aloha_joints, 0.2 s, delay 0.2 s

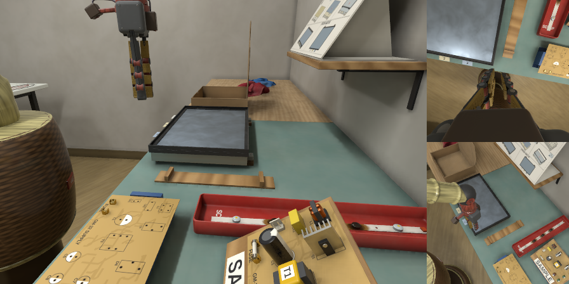R joints 17 0 12 121 0 46 -10, 434 -123 190, 1 -1 -100, -11 -99 1, 16. Torso joints 172. Base. Camera 455 -744 300, 22 90 -37, 97 -23 0
[0.295, 0.004, 0.212, 2.110, -0.005, 0.806, -0.177, 0.12, 0.172, 0.000, 0.000, 0.000]

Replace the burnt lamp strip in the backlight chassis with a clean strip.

[0.298, -0.009, 0.208, 2.119, -0.002, 0.826, -0.198, 0.12, 0.172, 0.000, 0.000, 0.000]
